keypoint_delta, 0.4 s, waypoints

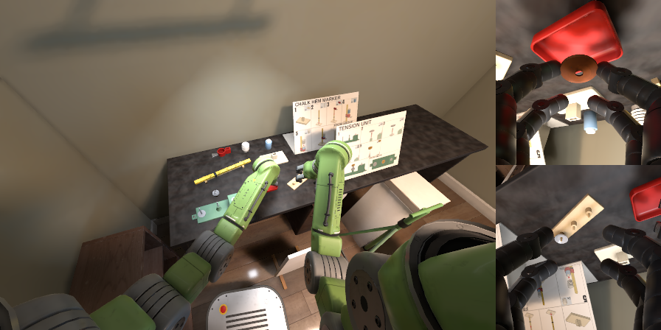R 250 594 431, 5 92 39, -99 0 13, 44, tips 18 -30 147, 18 30 146, -18 30 146, -18 -30 146. L 91 695 494, 12 88 47, -97 0 25, 29, tips 18 23 147, 18 -23 146, -18 -17 146, -18 17 145. Base. Head -8 50. Camera 781, 0 77 64, 100 0 0

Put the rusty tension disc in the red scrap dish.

R499500500t500499500i500500500m500500500r500500500 L506504500512498500484498509t500496499i500505499m500500500 B500500500
